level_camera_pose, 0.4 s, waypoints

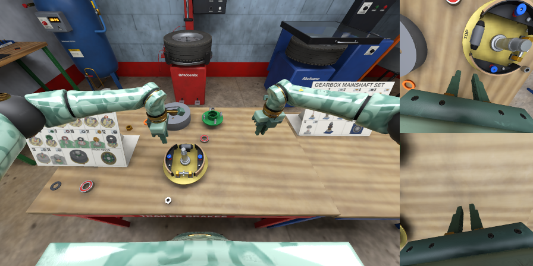R 282 475 404, 0 100 0, 99 0 16, 16. L -152 460 358, 0 100 0, 2 0 -100, 26. Base. Head 0 50. Camera 582, 0 77 64, 100 0 0
R570619351500600500599500516016 L462615340500600500502500400026 B500500500 E500500

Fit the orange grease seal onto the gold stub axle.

R571619351500600500599500515016 L462615340499600500502500400026 B542509502
